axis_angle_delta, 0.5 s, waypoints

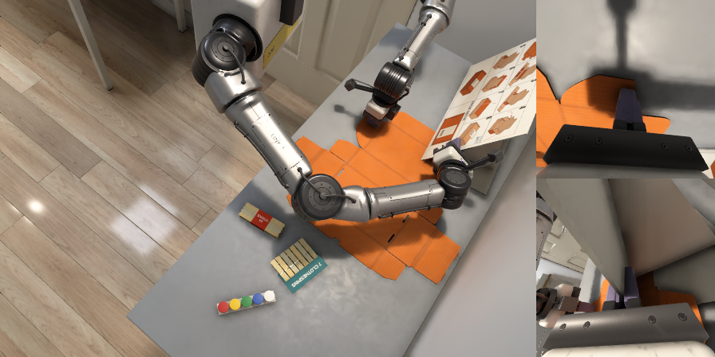R 616 -12 952, -11 95 -29, 87 -6 -50, 3. L 399 16 876, 0 0 -100, 20 98 0, 0. Base. Camera 428 -807 1893, -18 44 -88, 88 47 6

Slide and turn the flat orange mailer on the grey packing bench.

right position: 0.1 0.0 -0.2; rotation: -0.38 0.92 0.11 0.1; gripper: 0.0
left position: -0.2 0.0 -1.7; rotation: 0.32 0.94 0.14 0.1; gripper: 0.0
base: 0.0 0.0 0.0
